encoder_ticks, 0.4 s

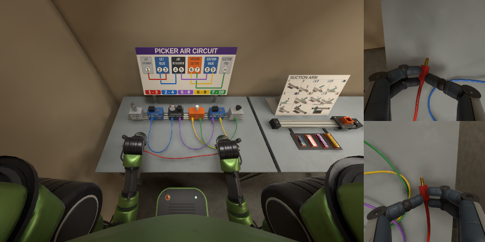R joints -9 -23 141 -16 -79 166, 360 -263 78, 2 -39 -92, -98 -19 6, 5, tips 0 -10 126, 12 13 131, -12 12 130. L joints -5 -20 139 -13 -79 163, 380 270 77, 3 38 -93, 98 -21 -5, 6, tips 0 9 126, 12 -13 131, -12 -14 130. Torso joints 629. Base. Head 0 56. Camera 102 0 773, 56 0 -83, 0 -100 0
1951,1788,3651,1866,1147,3940,5,0,-10,126,12,13,131,-12,12,130,1990,1820,3628,1905,1153,3897,6,0,9,126,12,-13,131,-12,-14,130,629,0,0,2048,2048,2681

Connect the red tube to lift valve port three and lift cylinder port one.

1818,1897,3706,1919,1011,3890,0,0,4,117,12,-2,121,-12,-2,122,2123,1902,3701,2144,1028,3676,0,0,-1,120,12,-1,124,-12,-4,125,629,0,0,2048,2048,2681
